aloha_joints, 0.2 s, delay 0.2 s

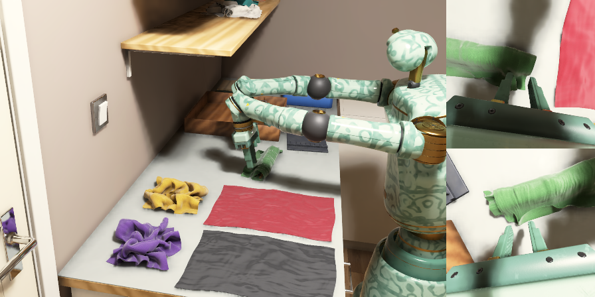R joints 108 1 -94 30 150 -129 87, 637 -91 57, -26 4 -96, 17 99 -1, 30. L joints 108 2 -95 37 149 -129 72, 628 89 54, -26 3 -97, 17 99 -1, 30. Torso joints 193. Base. Camera 466 1579 740, 16 -91 -39, -98 -19 3
[1.893, 0.034, -1.653, 0.642, 2.600, -2.251, 1.258, 0.28, 1.888, 0.010, -1.640, 0.531, 2.625, -2.244, 1.510, 0.27, 0.193, 0.000, 0.000, 0.000]

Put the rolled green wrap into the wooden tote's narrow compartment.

[1.885, -0.074, -1.643, 0.404, 2.595, -2.305, 1.164, 0.31, 1.865, -0.163, -1.519, 0.159, 2.508, -2.338, 1.374, 0.31, 0.194, 0.000, 0.000, 0.000]
